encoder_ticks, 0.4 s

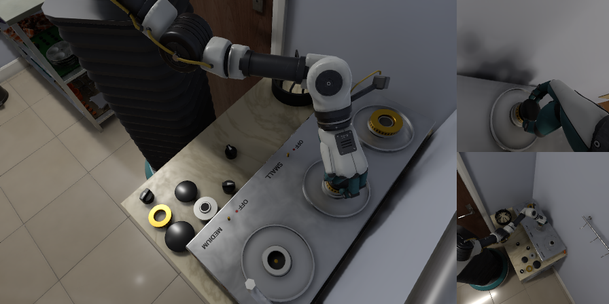R joints 42 8 48 -27 -70 61, 619 -397 132, 1 -2 -100, 49 -87 2, 44, tips 14 17 124, 24 76 126, 6 76 126, -10 43 56, -22 42 51. Torso joints 449. Base. Camera 493 -700 683, -20 50 -84, 97 22 -9
2529,2136,2598,1738,1254,2743,44,14,17,124,24,76,126,6,76,126,-10,43,56,-22,42,51,449,0,0,2048

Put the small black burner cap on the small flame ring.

2527,2134,2581,1733,1270,2753,29,15,33,122,23,68,125,6,69,124,-10,42,56,-21,42,51,449,0,0,2048
